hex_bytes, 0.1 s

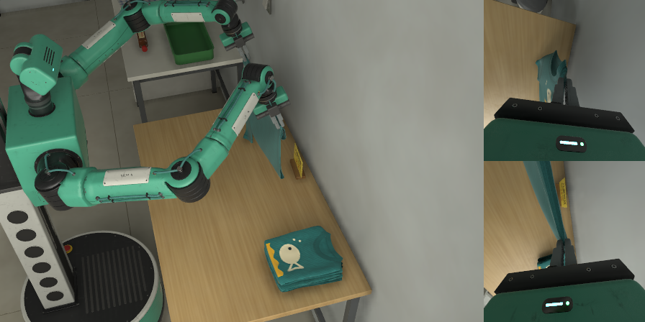R 90 1105 1314, 32 94 9, 91 -33 25, 4. L -13 1102 1695, 32 94 9, 91 -34 25, 5. Base. Camera 1438, -2 69 72, 100 3 0

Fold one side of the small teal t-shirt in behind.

8028677E57CF808806F118028657DB7D0800800F13800800800
